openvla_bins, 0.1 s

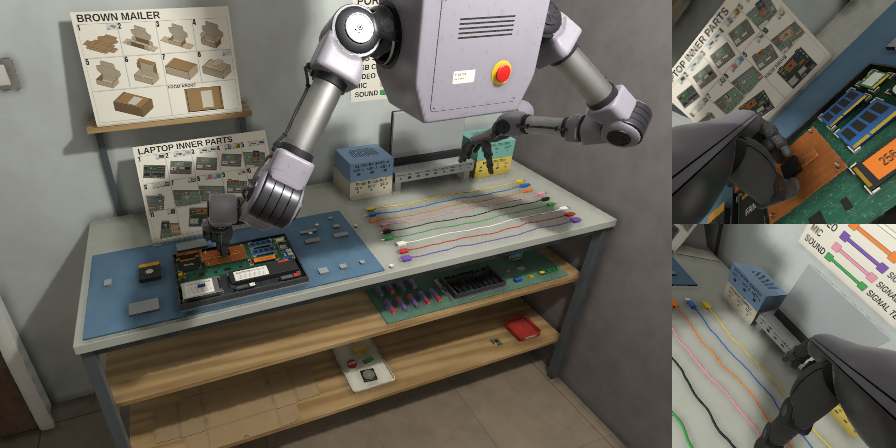R 470 -199 1577, 0 86 52, -59 -42 69, 96, tips 15 -12 123, 26 105 124, 5 106 125, -16 106 122, -40 102 103. L -325 76 1360, -11 86 50, 32 50 -80, 29, tips 15 -24 124, 22 -69 125, 5 -68 126, -12 -41 61, -27 -39 55. Base. Camera 814, 0 -86 -52

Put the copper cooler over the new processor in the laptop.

128 128 128 128 128 128 255 128 128 128 128 128 128 128 128 128 128 128 128 128 128 128 128 128 128 128 128 128 79 128 126 128 127 129 127 128 128 128 128 128 128 128 128 128 128 128 128
